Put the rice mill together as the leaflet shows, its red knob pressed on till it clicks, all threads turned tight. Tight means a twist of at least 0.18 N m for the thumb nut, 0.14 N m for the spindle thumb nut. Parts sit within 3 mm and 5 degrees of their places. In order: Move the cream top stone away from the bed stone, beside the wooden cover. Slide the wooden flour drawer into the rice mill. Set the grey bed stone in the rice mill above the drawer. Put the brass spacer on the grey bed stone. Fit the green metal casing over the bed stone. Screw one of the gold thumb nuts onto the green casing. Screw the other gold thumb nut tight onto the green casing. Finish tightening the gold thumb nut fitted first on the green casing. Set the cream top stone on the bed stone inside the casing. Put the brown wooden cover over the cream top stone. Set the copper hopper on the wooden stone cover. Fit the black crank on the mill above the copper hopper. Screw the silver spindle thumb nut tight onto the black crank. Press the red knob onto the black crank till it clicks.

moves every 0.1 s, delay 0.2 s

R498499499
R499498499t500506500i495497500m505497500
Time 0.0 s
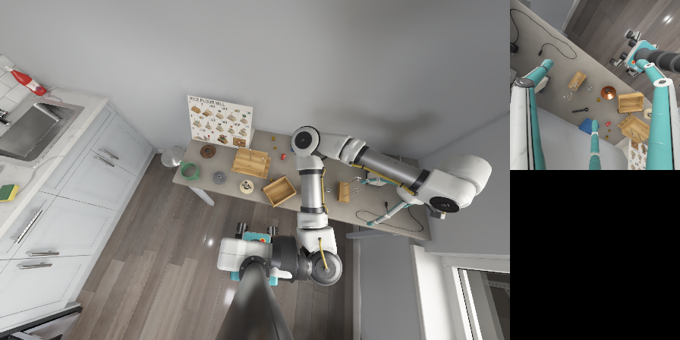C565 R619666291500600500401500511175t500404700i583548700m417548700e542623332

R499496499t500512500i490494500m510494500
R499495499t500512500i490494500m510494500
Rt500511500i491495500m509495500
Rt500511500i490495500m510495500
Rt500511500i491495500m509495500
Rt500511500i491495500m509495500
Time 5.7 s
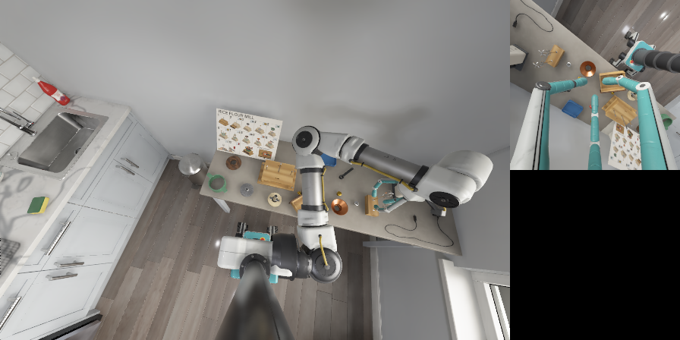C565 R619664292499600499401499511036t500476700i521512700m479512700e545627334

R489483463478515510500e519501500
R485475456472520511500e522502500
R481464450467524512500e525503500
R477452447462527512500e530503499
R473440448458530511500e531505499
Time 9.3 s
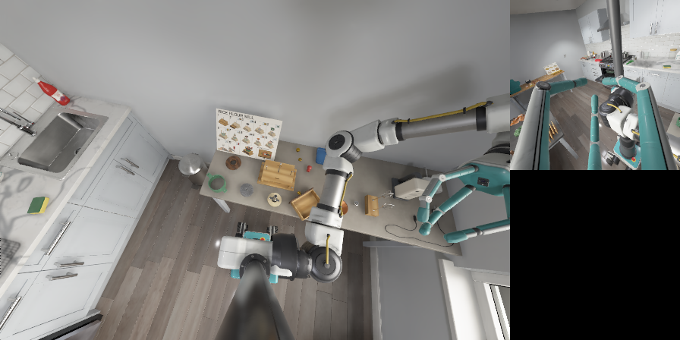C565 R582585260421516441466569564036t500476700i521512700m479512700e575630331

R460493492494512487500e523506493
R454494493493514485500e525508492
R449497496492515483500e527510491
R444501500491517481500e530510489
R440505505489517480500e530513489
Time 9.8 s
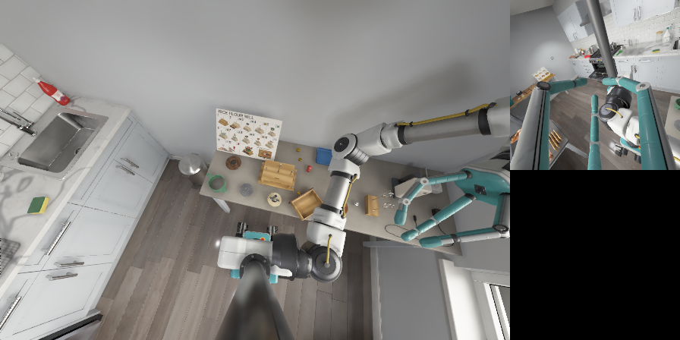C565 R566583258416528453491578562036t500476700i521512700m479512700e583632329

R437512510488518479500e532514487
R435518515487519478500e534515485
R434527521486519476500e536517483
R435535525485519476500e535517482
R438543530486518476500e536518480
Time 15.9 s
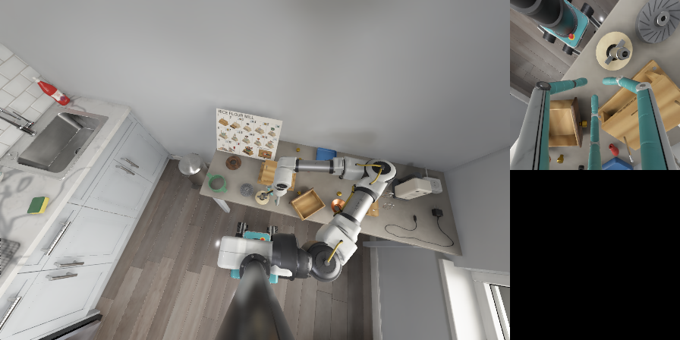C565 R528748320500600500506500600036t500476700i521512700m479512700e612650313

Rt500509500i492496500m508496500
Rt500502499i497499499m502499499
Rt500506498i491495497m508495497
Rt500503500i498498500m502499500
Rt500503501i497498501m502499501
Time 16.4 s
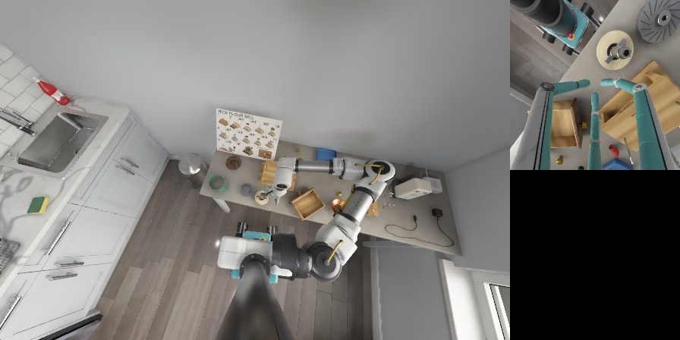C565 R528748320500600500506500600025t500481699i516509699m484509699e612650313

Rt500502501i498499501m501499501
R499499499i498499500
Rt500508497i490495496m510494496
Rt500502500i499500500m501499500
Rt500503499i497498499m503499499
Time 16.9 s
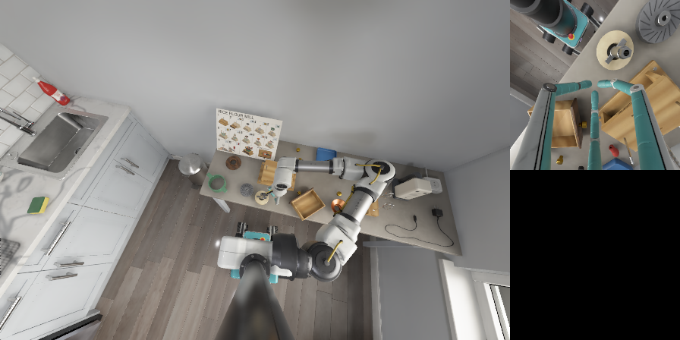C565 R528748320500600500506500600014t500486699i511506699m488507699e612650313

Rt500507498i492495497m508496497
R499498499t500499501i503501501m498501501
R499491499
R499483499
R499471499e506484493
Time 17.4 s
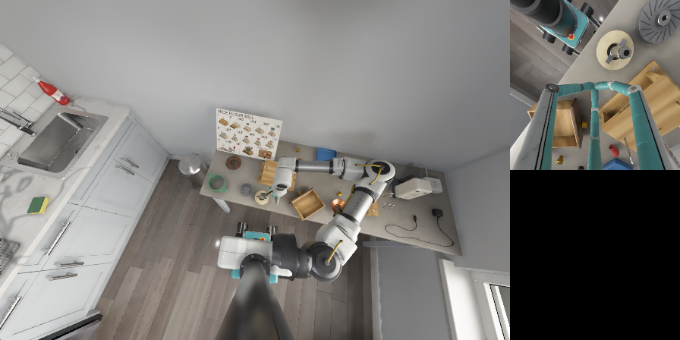C565 R528748320500600500506500600004t500491699i507504698m493504698e612650313

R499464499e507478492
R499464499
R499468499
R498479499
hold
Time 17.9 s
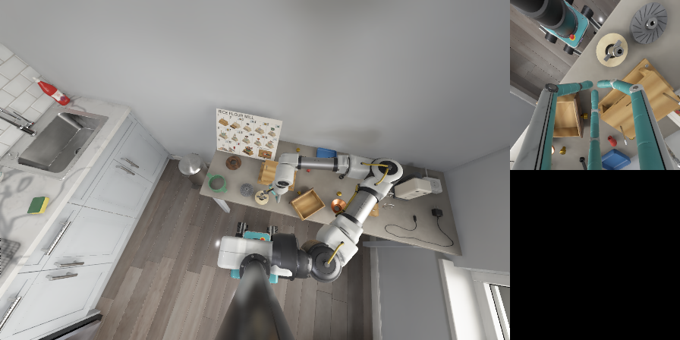C565 R528737320500600500506500600011t500489700i510506699m490506699e614643312

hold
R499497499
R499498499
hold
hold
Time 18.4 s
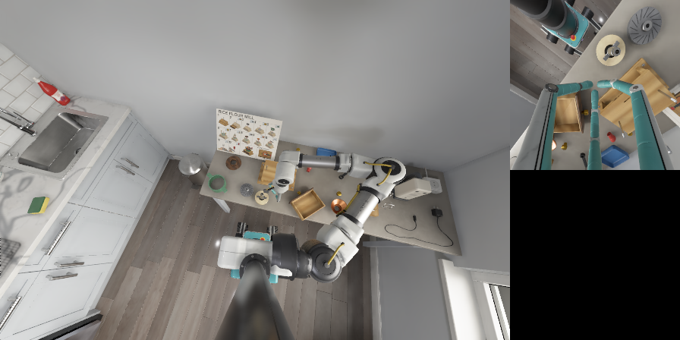C565 R528734320500600500506500600011t500489700i510506699m490506699e614642311

R488500501t500497500i502502501m498502501
R476502503t500491500i507505501m493504501
R459504505t500488500i510506500m490506500
R448505508
R449505507e456501532
R457504505i502501500e462502525
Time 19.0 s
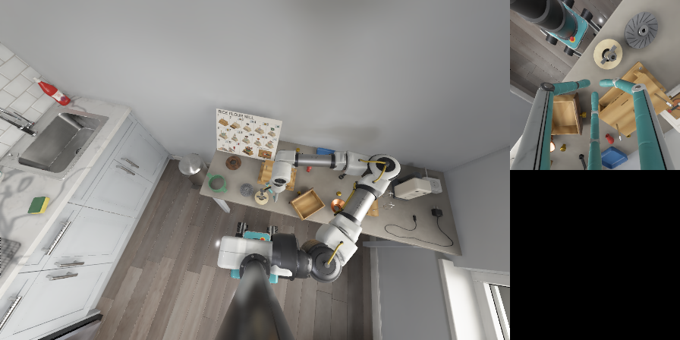C565 R521735322500600500506500600030t500478700i518511700m482511700e604643319

R473502503
R485500501
hold
hold
hold
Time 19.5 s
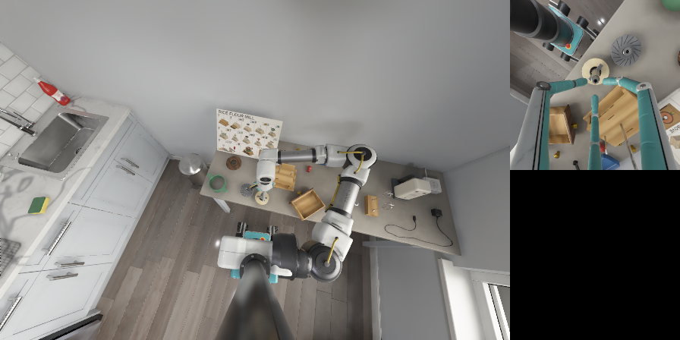C565 R509737323500600500506500600036t500476700i521512699m479512699e595644326

R497507499
R496516499
R496525499
R497530499
R498528499
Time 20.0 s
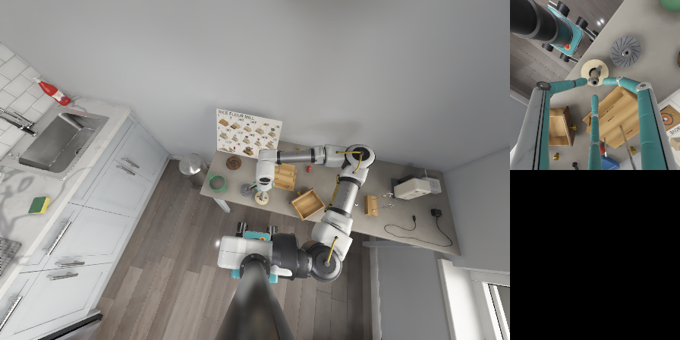C565 R508740323500600500506500600036t500476700i521512699m479512699e593646327

R499524499
R499515499
hold
hold
Rt500503500i498499500m502499500
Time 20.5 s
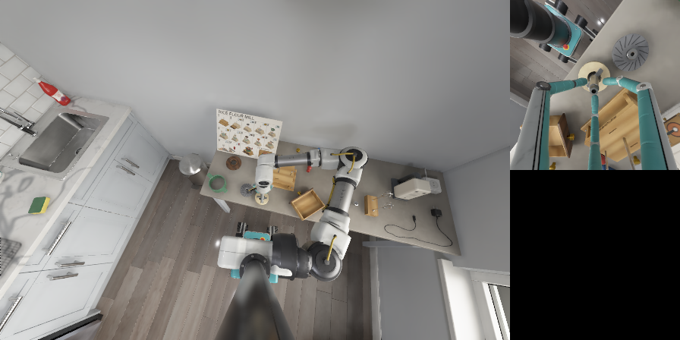C565 R508749323500600500506500600036t500476700i521512699m479512699e592651327

Rt500509500i493496500m507496500
Rt500512500i490494500m510494500
Rt500503499i496498499m504498499
Rt500507497i491495497m509495497
Rt500513494i486492493m516491493
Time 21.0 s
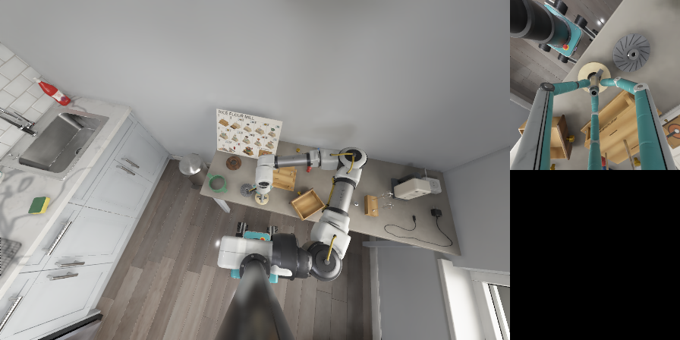C565 R508750323500600500506500600019t500484700i513508700m486508700e592652328

Rt500511496i489494495m512492495
R498499499t500510497i491494496
R498498499
R498491499
R498482499t500509497
R499470499t500510497i489493496m512492495
R499462499t500511496i487492495m515491494
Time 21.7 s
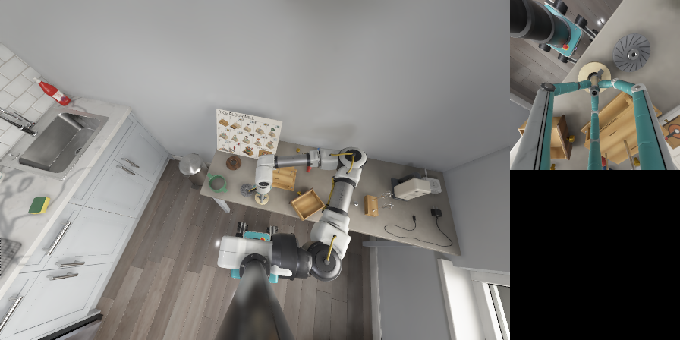C566 R508749323500600500506500600016t500485698i511507698m487508699e592651327

R499461499t500513496i485491494m517490493
R499466499t500514495i484490493m517489492e507480495
R499476499e504485496
hold
R499493499
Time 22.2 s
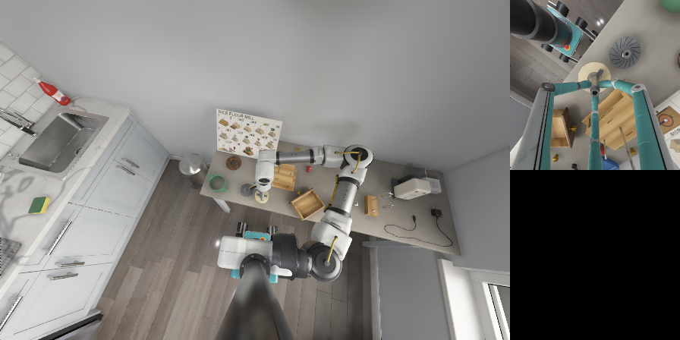C565 R508737323500600500506500600015t500486698i511507698m487507698e594644326

hold
hold
Rt500513496m517491493
hold
hold
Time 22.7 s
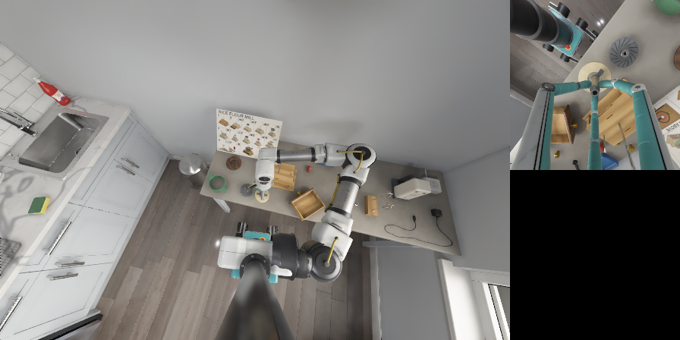C566 R508735323500600500506500600015t500486698i511507698m487507698e594643326

R494492508
R488486518
R479479534
R471476547
R464481558
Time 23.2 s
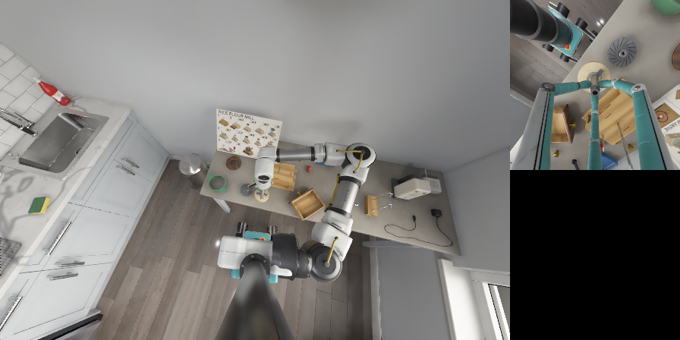C565 R506733327500600500506500600015t500486698i511507698m487507698e591642327

R461490565
R460507566i483489492m517491493e459510517
R462522564e458517516
R467534555502500501500
R473541544
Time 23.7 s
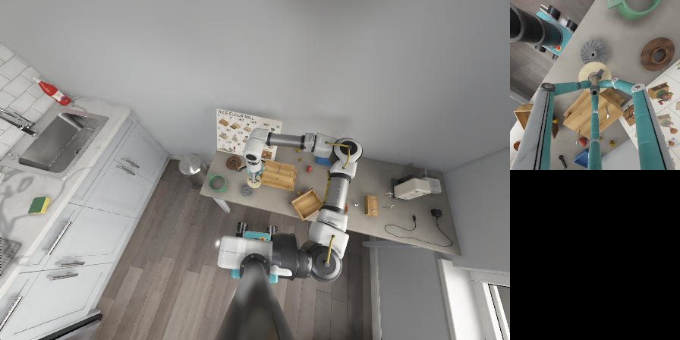C566 R493729349500600499506501600015t500486698i511507698m488507698e576643333

R482541528
R491539514
R496531505
R499524501t500509497i487492494m513493495
Rt500503499i496497498m504498498
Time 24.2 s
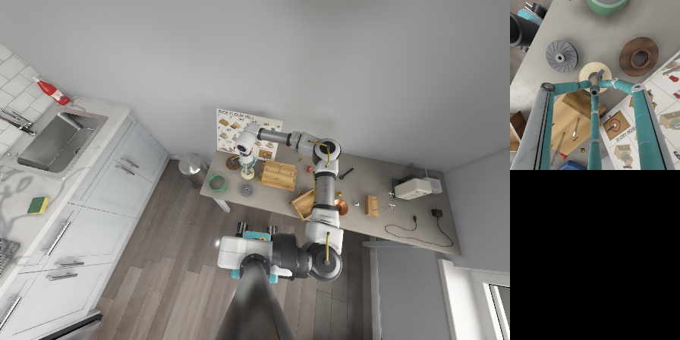C566 R485743362500600500506500600015t500486698i511506698m488507698e568650335

R499507499t500499500i501500500m499500500
Rt500499500i501501500m499500500
R499500498t500498500i501501500m499501500
Rt500498500i502501500m498501500
Rt500494500i506503500m495503500
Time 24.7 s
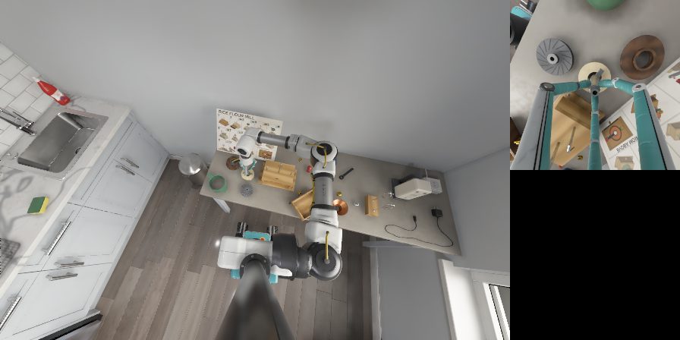C566 R485749363499600501506499600019t500484699i513508698m486508698e567654336

Rt500494501i506503501m495503501
Rt500495501i505503501m496502501
Rm497501501
Rm498501500
Rt500499500i501501500
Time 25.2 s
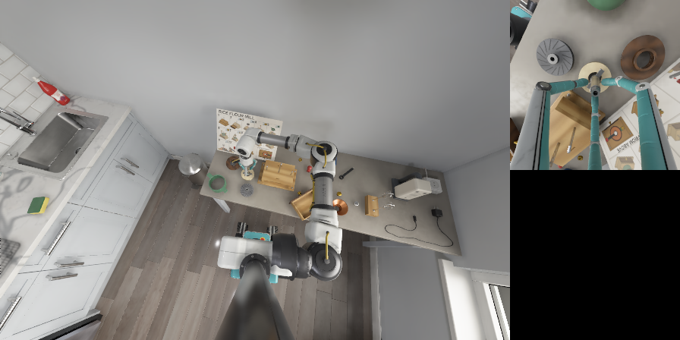C566 R485749363499600501506499600034t500477699i520512699m480511699e567654336

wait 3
R499488499
R500476499
R505459497500498499500
R514450493500497499500t500502500i499499500m502499500
R529448486500494500500t500504499i495497499m505497499
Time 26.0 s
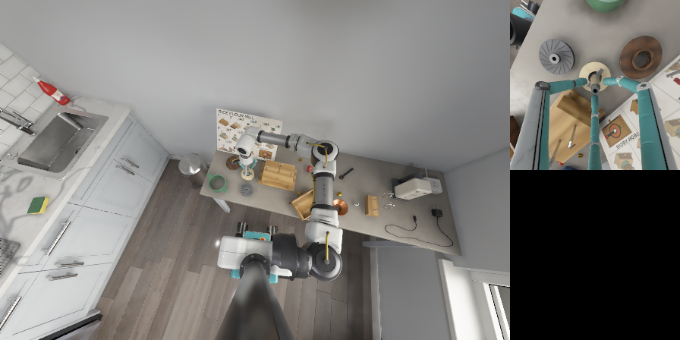C566 R486744363499600501506499600036t500476699i521512699m479512699e568651336

R545453478500491500500t500501500i499499500m501499500
R558460473499489500500t500504499i495497499m505497499e561474476
R565465469499487499500t500499501i501501501m499501501e565479471
R567468468499487499500e565482466
R568470467499486499500m497502501e568487460
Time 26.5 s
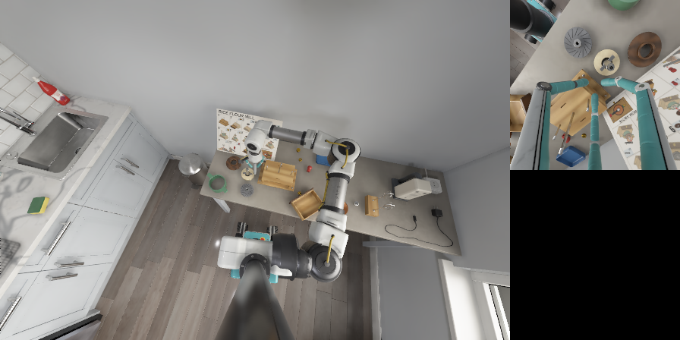C566 R500728357499600501496499600027t500480699i517510699m483509699e582643331

R569476467499487499500e567491455
R569484467499486499500i501500500e565496451
R569500466499486499500
R567515467499486499500
R565528468499487499500
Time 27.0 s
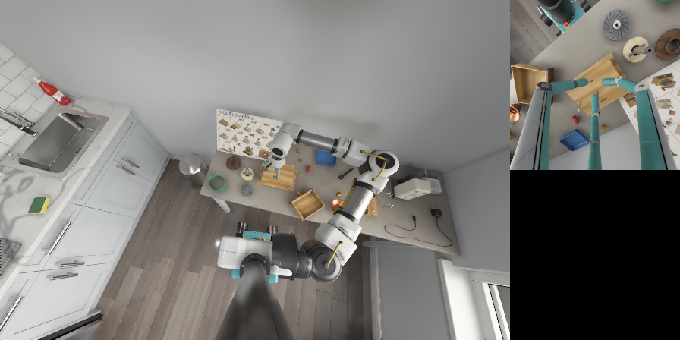C565 R526719346499600501478499598032t500478700i519511700m481511700e607638317

R564534469499487499500
R563537469500487500500
R562538470500486500500e542521433
R560539471500487500500e536519434
R554538474500488499500
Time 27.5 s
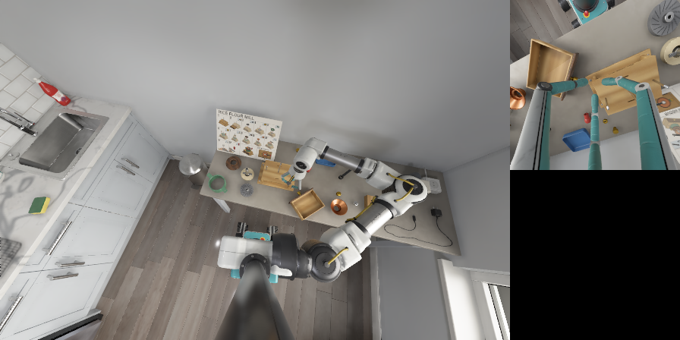C565 R551730334499600500461499592032t500478700i519511700m481511700e627645295

R540535480500492499500
R524531487500495499500
R511521493
R503512497
hold
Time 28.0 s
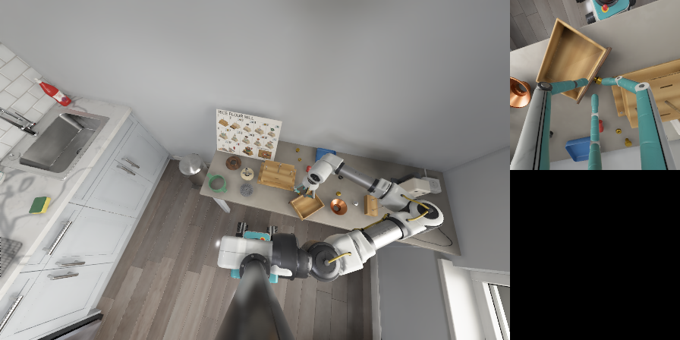C565 R568745327500600500450499586032t500478700i519511700m481511700e637652276

hold
hold
hold
R499507500
R500515500
R501525500
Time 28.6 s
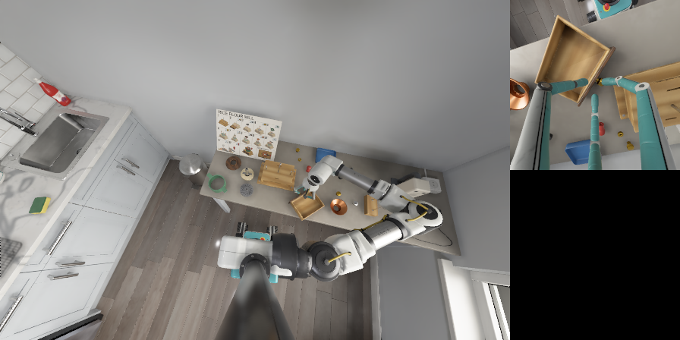C565 R569747326500600500449500586032t500478700i519511700m481511700e638653275

R500530500
R500529500
R499524499
R499515499
hold
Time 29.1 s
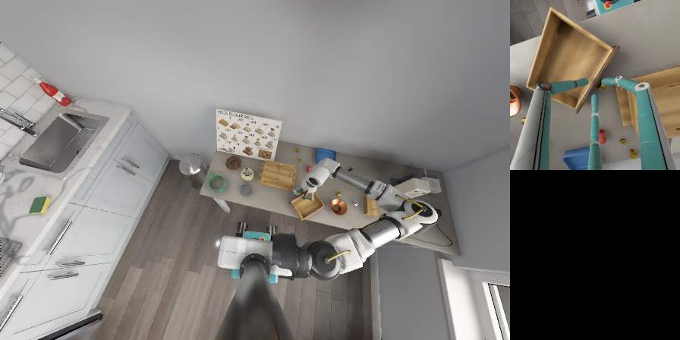C565 R570756326500600500449500586032t500478700i519511700m481511700e637656277

hold
Rt500504500i497499500m503498500
Rt500506500i492496500m508496500
Rt500506500i495497500m505497500
R499499499t500506500i496497500m505497500
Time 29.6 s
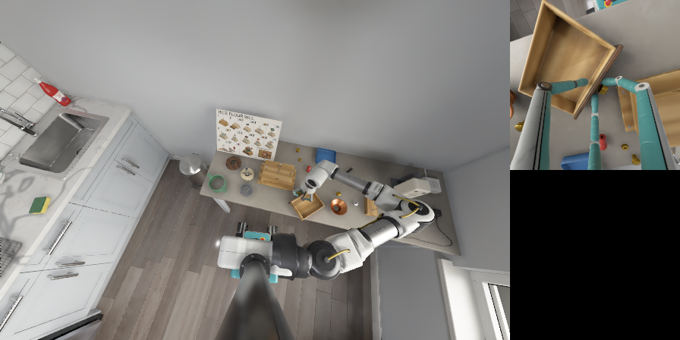C565 R570760326500600500449500586028t500480700i518511700m482510700e637657277

Rt500505498i496497498m505497498
Rt500518493i479487491m521487491
Rt500530486i464479480m535479480
Rt500535483i464476478m535476478
R499497499t500536483i471477482m530476481
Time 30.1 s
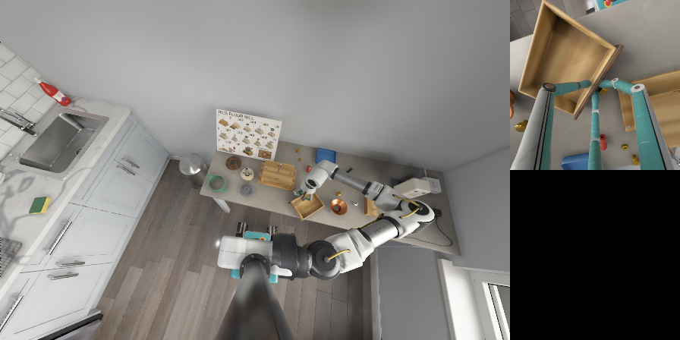C565 R570760326500600500449500586011t500485699i508507698m492507698e637657277

R499491499t500534484i473476483m529476482
R499482499t500533485i473475482m529474481
R499471499i473475483m528474482e504488491
R499463500i474474483m527474482
R498462500
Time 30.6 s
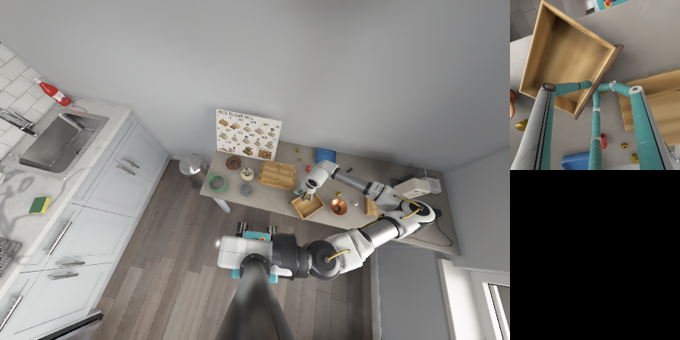C565 R570758326500600500449500586006t500487698i504506696m496506696e637656276

R498467499i476474484m526474483
R498477499
R499486499
Ri477474485m524474483
hold
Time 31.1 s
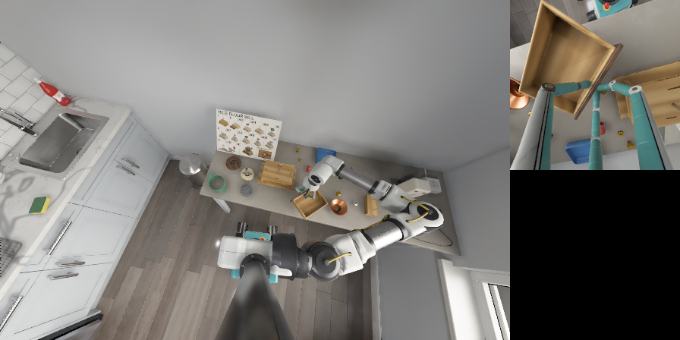C565 R570746326500600501449499586006t500486698i504505696m496505696e638652274

hold
Ri479474485m524473483
hold
Rt500535484i480474485m523473484
R498497499
R498487499t500536483i479473485m523472483
R498475499t500537483
R499460499
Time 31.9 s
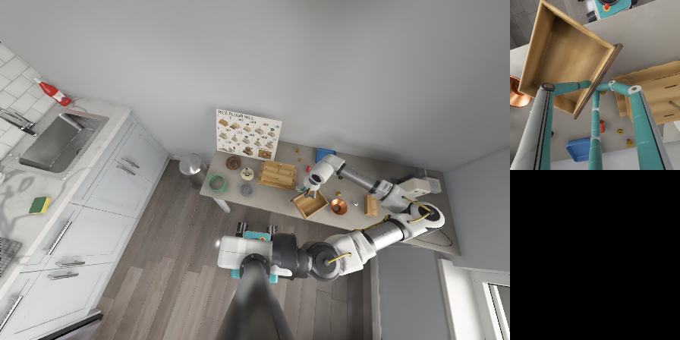C565 R570745326500600500449500586005t500485699i504504696m496505696e638652274

R498449499499502500500t500539482i479472484m524471482
R495445498499509499500
R490447496499518499500
R485459493499529499500i480471485m523471483e498484503
R481471492499537499500
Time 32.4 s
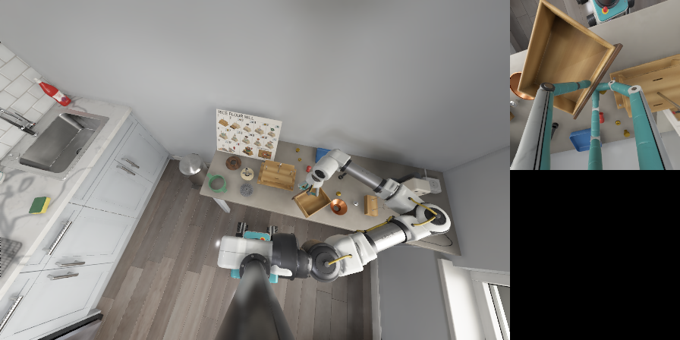C565 R570731326500600500451499587005t500485699i503504696m496504696e639648272

R479483491499543499500i482471485m521470483
R478491491500546499500
R478496491500547499500t500539482i484472486m519471484
R477499490500547499500i485472487m518471485
R477501490500547500500
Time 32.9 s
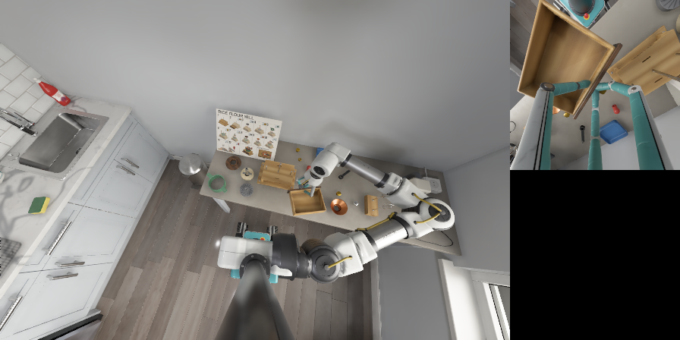C565 R563719323501600500502500600005t500484699i504504696m496504697e636642277

R477502490500547500500e495497512
R477502490500547500500e495497512
R478502490500547500500e494495512
R477502490500547500500i486472488e492496514
R478502490500547500500e491496514
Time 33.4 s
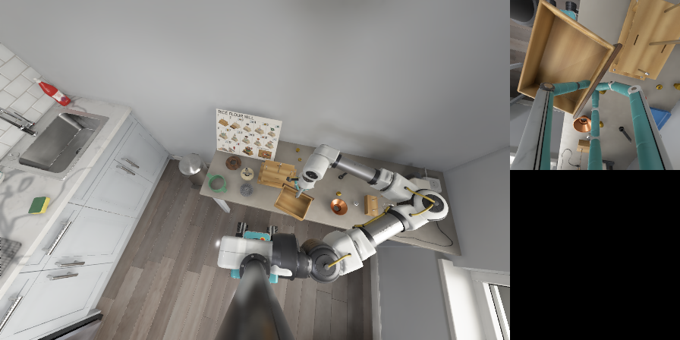C565 R554721320501600500560500580005t500484699i504504696m496504697e633641285

R478503490500547500500
R478503490500547500500
R478504490500547500500
R478504491500547499500
R478505491500547499500e489497517
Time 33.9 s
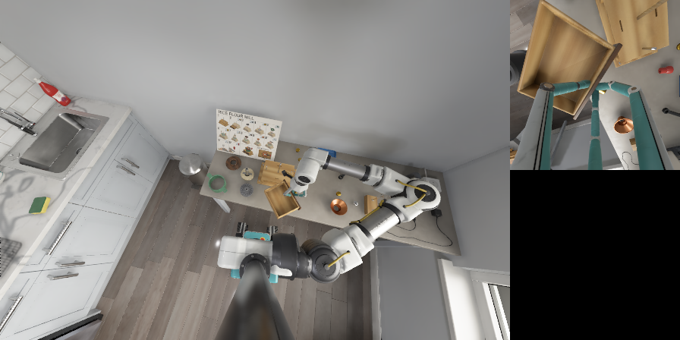C565 R547723317501600499595499530005t500484699i504504696m496504697e629640292

R478505491500547499500
R478506490501547500500
R479506490501547500500
R479507490501547500500
R479507491501547499500e485499518
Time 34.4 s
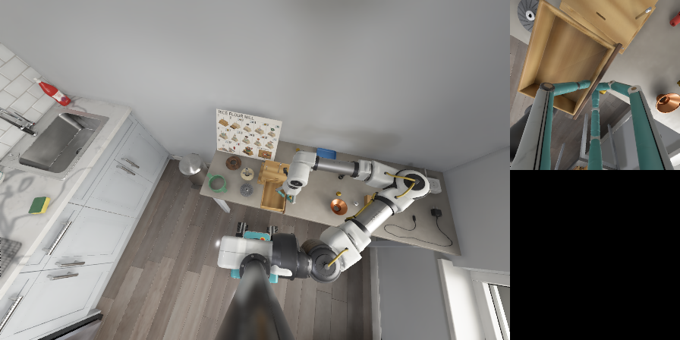C565 R539725313502600499595498469005t500484699i504504696m496504697e623639301

R478507491501547499500e483498519
R479507491501547499500e482497518
R479507491501547499500
R479508491501548500500
R479510491501547500500
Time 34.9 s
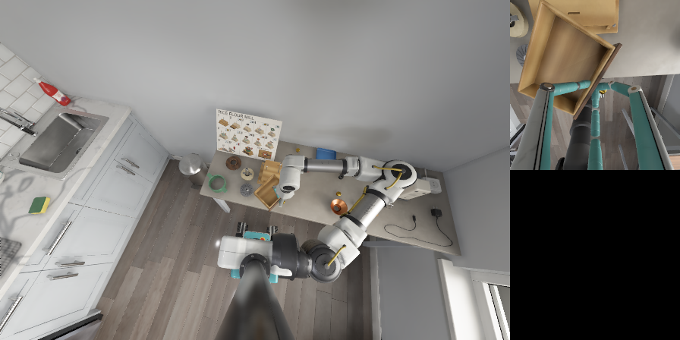C565 R531728310502600499559498419005t500484699i504504696m496504697e615638309

R479512491501546500500
R481514491501542499500t500539481i487472488
R484517493501536499500e482509515
R488526494501528499500
R491535496501520500500t500542480i485472487m519471484
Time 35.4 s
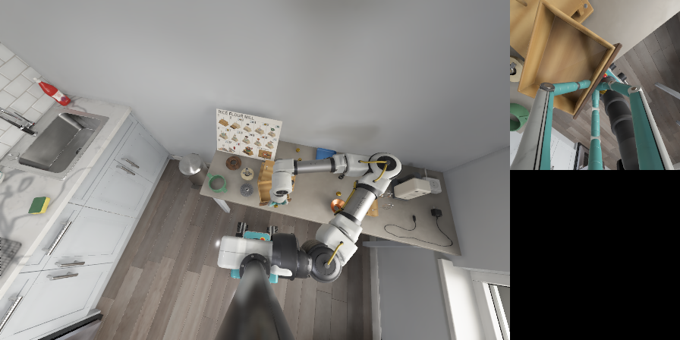C565 R525732307502600499508499400005t500484699i504503696m496503697e608640316

R494541497t500542479i483471486m520470483
R497541498500506500500
R498536498
R498529498e498517502
R499519498
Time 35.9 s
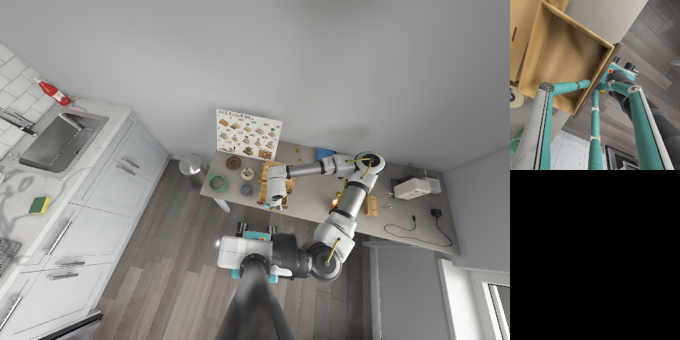C565 R522747306502600499481499402005t500484698i504503696m496503697e603651321

R499510499
hold
hold
hold
hold
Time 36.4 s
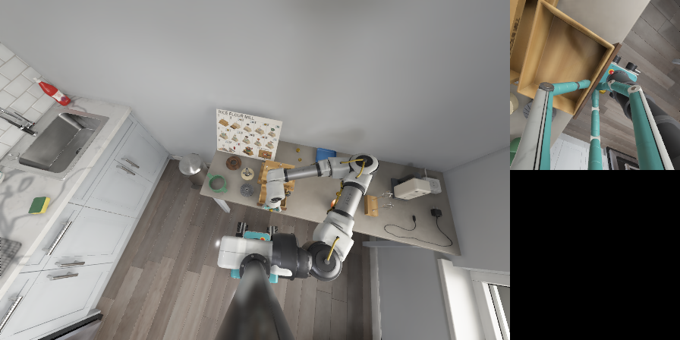C565 R522754306502600498480499402005t500484698i504503696m496503697e602653321

R499500504501501500500
R500502508500502501500
R500503512
R501505513499502502500t500543478i484471486m521470483
R501506510499501501500
R502506507499499501500
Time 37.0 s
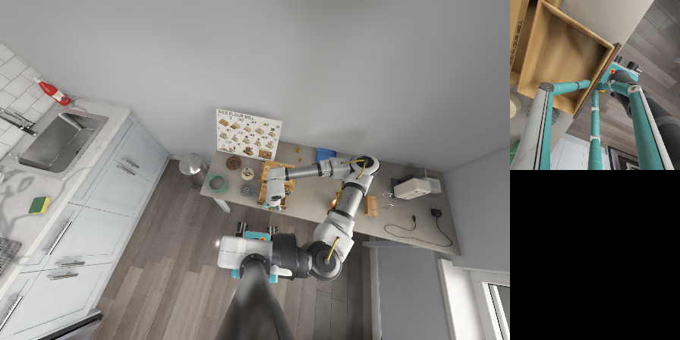C565 R522755309501600498479498402005t500484698i504503696m496503697e604654320

R504504504500497500500
R507502502500495500500
R509500501500495500500
R509499500
R509499499
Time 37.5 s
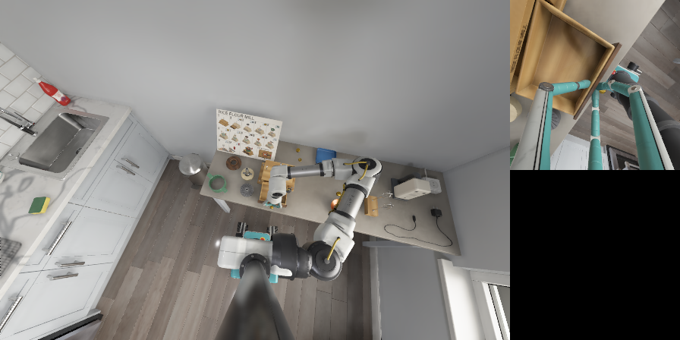C565 R524757311500600497482497402005t500484698i504503696m496503697e607655318

R508499499
R506499501
R503499503501501500500
R501499506501502499500
R499499507
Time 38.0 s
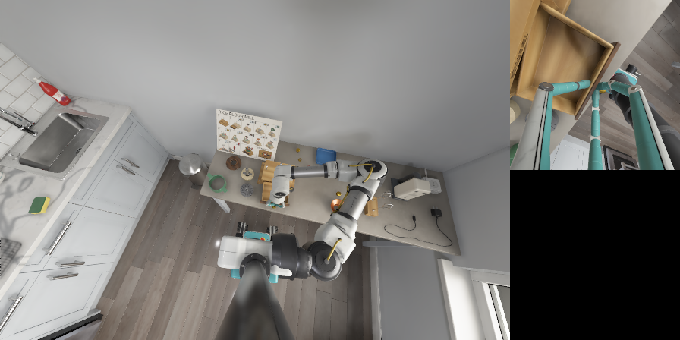C565 R527757312500600497484497401005t500484698i504503696m496503697e609654316

R498498507501503499500
R497498507501503500500
R496498507501503500500
R496499506501503500500
R496499504
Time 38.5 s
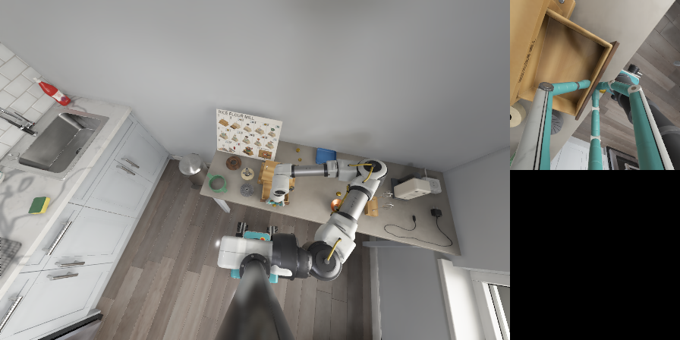C565 R527757315501600498481498402005t500484698i505503696m496503697e609654316

hold
hold
hold
R498498503500501500500e501497499
R496498507500502500500e498496501
R496498512501503500500
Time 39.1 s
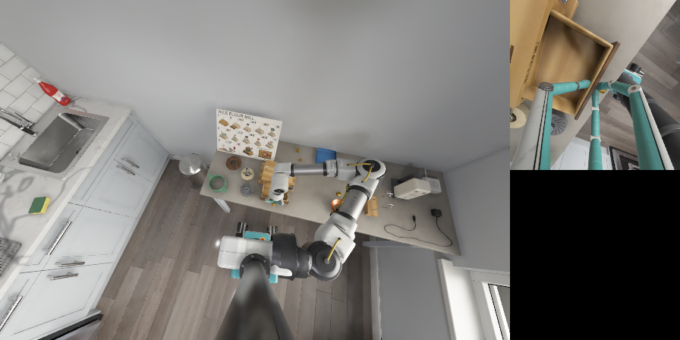C565 R526757316501600498479498402005t500484698i504503696m496503697e609654317

R495498514
R497498516501502500500
R499498518
R501499521501501500500
R503499523
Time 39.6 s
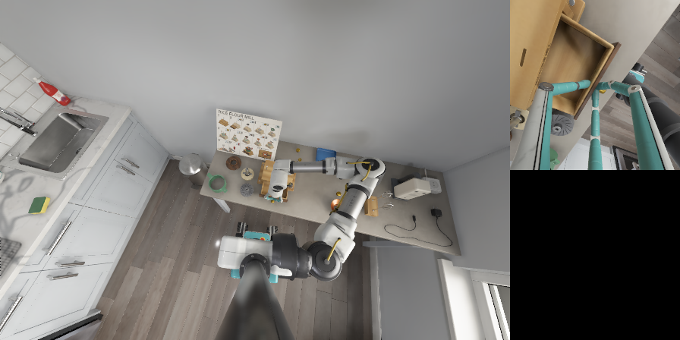C565 R525757322500600498476498403005t500484698i504503696m496503697e607653318

R504499523
R504498521
R502498515
hold
hold
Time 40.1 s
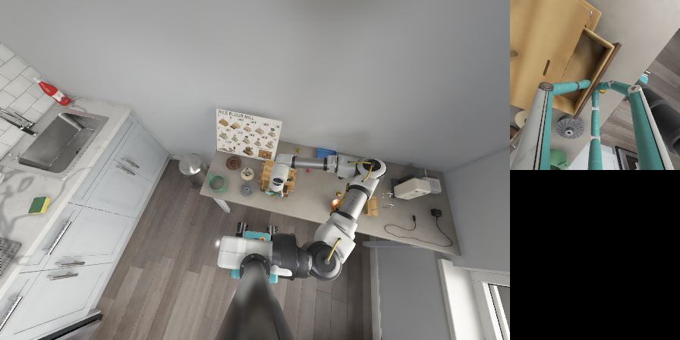C565 R527757329500600498475498403005t500484698i504503696m496503697e608653317

R499499500501500499500
Rm520471484
hold
hold
R499499499500500500500t500534485i483484491m519483489
